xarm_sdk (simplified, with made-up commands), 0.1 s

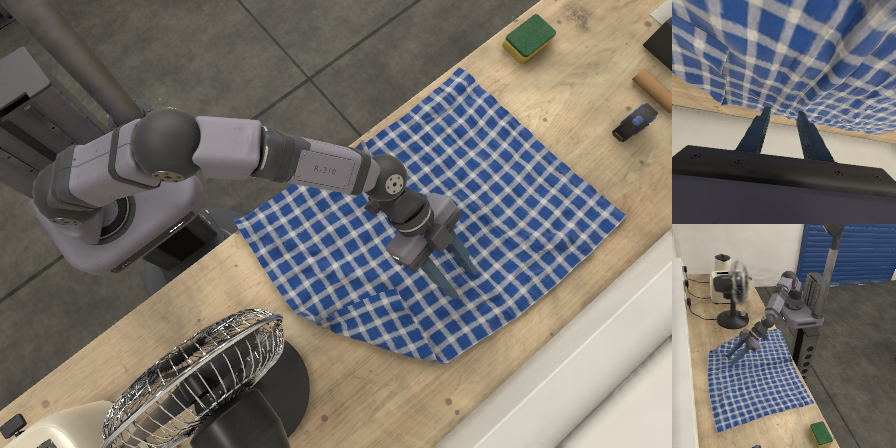R 579 435 55, 71 14 -69, -18 98 1, 46. Camera 536 183 926, -20 16 -97, 63 78 0
arm.set_servo_cartesian([578.6, 434.5, 54.6, 178.8, 46.6, -170.7])
arm.set_gripper_position(306)

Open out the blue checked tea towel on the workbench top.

arm.set_servo_cartesian([554.5, 388.5, 52.2, 179.1, 44.4, -179.5])
